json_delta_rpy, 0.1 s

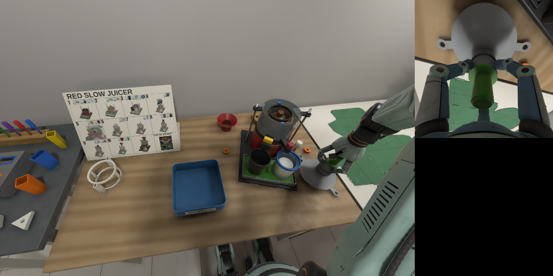R 316 -340 69, 0 0 -100, 98 -20 0, 43, tips 0 -29 146, 25 15 146, -27 15 146. Base. Head -8 51. Camera 56 200 644, 62 -9 -78, -14 -99 0

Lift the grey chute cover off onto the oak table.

{"arm": {"grip": 0.21, "thumb": {"thumb_x": 0.0, "thumb_y": -20.0, "thumb_z": 9.5}, "index": {"index_x": 20.7, "index_y": 13.8, "index_z": 12.0}, "middle": {"middle_x": -22.8, "middle_y": 15.6, "middle_z": 12.9}}}
